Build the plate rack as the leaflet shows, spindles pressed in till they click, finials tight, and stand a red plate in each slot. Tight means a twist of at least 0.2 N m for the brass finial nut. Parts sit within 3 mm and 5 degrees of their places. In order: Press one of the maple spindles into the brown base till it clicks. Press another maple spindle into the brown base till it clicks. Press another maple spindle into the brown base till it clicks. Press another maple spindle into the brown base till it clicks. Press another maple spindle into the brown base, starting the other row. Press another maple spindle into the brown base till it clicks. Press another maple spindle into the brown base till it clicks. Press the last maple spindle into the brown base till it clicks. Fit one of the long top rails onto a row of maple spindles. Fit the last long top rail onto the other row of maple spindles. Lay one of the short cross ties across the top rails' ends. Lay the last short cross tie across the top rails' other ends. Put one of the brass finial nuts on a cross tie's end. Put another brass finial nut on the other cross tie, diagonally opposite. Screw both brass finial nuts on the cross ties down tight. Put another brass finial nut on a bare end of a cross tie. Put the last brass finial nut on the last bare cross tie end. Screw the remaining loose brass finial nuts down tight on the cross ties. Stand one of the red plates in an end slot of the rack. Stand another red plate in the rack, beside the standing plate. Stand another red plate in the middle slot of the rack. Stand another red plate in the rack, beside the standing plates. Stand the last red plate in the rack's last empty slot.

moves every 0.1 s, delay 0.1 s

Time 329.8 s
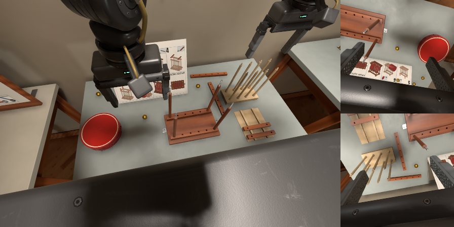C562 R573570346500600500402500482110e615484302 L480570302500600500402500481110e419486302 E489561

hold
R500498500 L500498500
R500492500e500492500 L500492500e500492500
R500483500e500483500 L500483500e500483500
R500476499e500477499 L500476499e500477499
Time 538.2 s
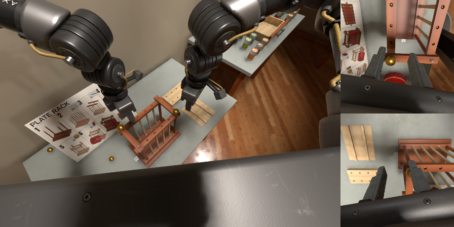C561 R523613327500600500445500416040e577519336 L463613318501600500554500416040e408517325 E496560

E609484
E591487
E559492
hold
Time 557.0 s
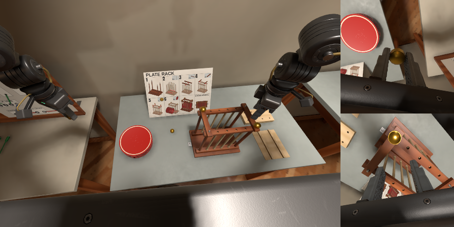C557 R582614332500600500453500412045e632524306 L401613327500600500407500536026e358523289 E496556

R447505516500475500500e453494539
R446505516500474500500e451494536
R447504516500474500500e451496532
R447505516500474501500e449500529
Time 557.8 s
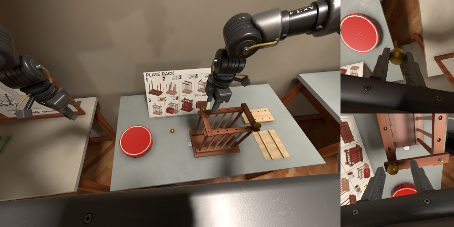C557 R540618345500600499522499403045e593521332 L401613327500600500407500536026e358523288 E496556

R452519515500472501500
R457528513500472501500e452516511
R464537511501473501500e457522509
R469544510501473500500
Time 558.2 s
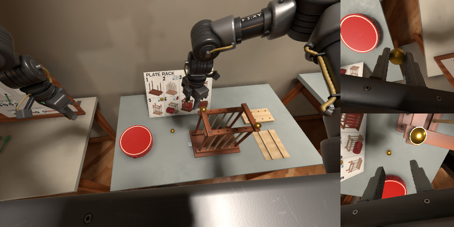C557 R520625351500600499558499419045e573526338 L401613327500600500407500536026e358523288 E496556

R474548508501475500500
R478550508501477500500
R481552506500481501500
R485553505500485501500
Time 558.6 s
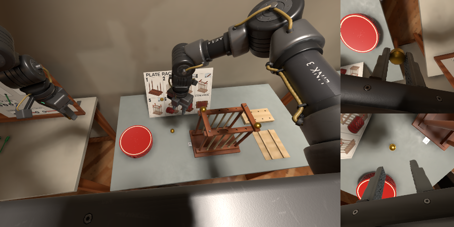C557 R508644355501600500583499445045e557539340 L401613327500600500407500536026e358523288 E496556

R490554504501489501500
R494551503501493500500e486543495
R498542501501496500500e492537495
R501529500
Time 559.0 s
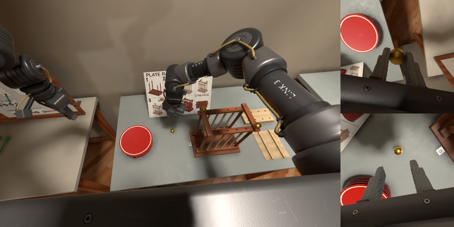C557 R503665356500600499592500460045e547557339 L401613327500600500407500536026e358523288 E496556

R502514501
R502505500
hold
hold
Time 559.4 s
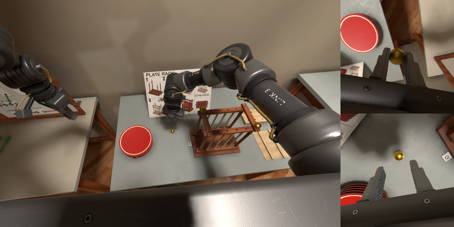C557 R503673357500600500592500461045e546563338 L401613327500600500407500536026e358523288 E496556

hold
R500509498
R499520496e497521496
R498533493e496533492
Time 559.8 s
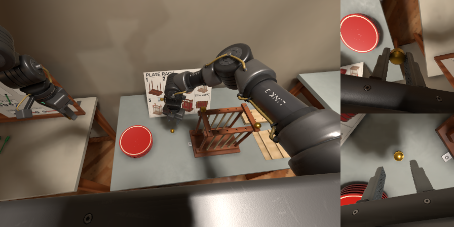C557 R503674356500600500592500461045e546564338 L401613327500600500407500536026e358523288 E496556

R498540493
R498540494
R499534497e493532487
R500526499e495526489
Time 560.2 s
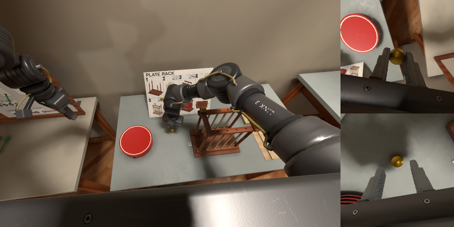C557 R502689354500600500592500461045e543578334 L401613327500600500407500536026e358523288 E496556

R501519500501500500460
R500510500501500500460
R500505500500500500460
R500501500500500500469
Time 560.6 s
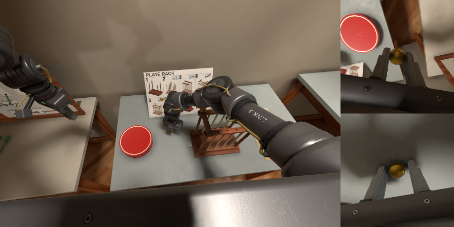C557 R502697354500600500592500461031e541586330 L401613327500600500407500536026e358523288 E496556

hold
hold
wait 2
R500491500
R500480500
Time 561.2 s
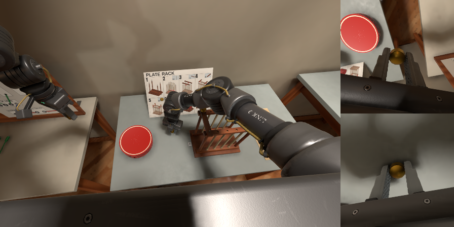C557 R502697354500600500592500461026e541586330 L401613327500600500407500536026e358523288 E496556

R500464501
R501454500
R501447500
R502447500
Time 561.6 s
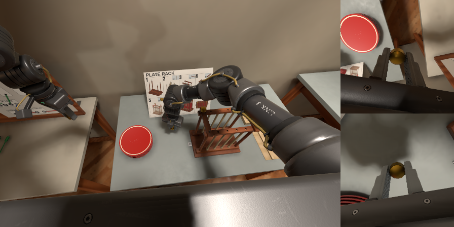C557 R502685354500600501592500461026e546577335 L401613327500600500407500536026e358523288 E496556

R502447500
R502446501e512460508
R502446501e511460506
R502447501e509460504
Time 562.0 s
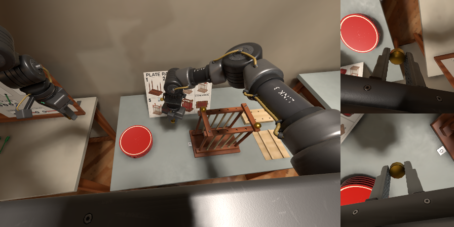C557 R503663354500600501592500461026e552561340 L401613327500600500407500536026e358523288 E496556

R502447500
R502446501
R502447500
R502447501e507461497
